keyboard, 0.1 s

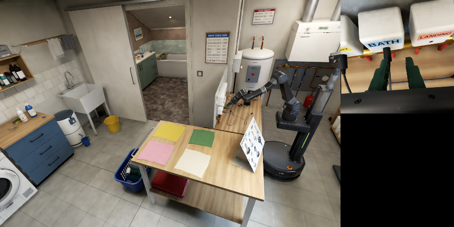R 557 1057 1628, -54 79 27, 45 0 89, 27. Base. Camera 1252, -5 56 83, 100 9 0

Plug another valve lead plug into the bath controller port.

> d18 f1 w18 k1 e7
